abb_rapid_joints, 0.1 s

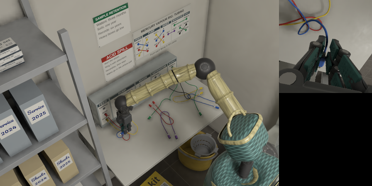R joints 123 11 57 89 -54 -68 -28, 756 95 149, 0 2 -100, -100 2 0, 13. Torso joints 578. Base. Camera -166 687 1539, 56 -44 -71, -67 -74 -7
MoveAbsJ [123.4,11.5,56.9,89.4,-53.7,-68.0,-27.6], vmax, fine, tool0;
g_MoveTo 13.3;
Set_torso [577.7];
Set_base [0.0,0.0,0.0];

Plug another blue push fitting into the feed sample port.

MoveAbsJ [124.2,10.6,55.0,87.9,-51.8,-67.2,-20.2], vmax, fine, tool0;
g_MoveTo 0.4;
Set_base [0.1,0.0,0.0];
